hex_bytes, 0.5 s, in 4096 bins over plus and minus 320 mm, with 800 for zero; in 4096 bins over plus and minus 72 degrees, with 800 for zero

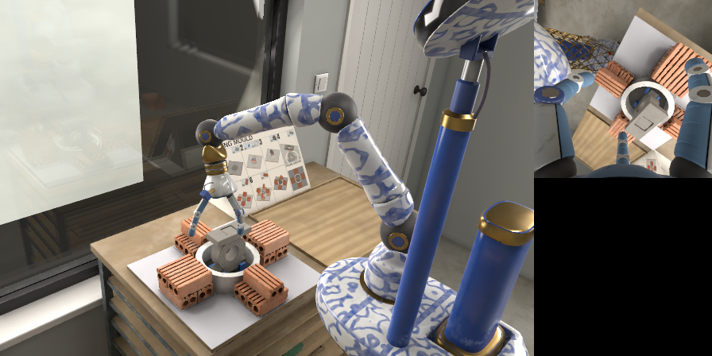R -55 709 1070, 22 95 -24, -65 32 68, 142, tips 0 -54 147, 81 47 141, -81 46 141. Base. Camera 984, 3 46 89, 100 -7 0

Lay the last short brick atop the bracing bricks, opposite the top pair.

done
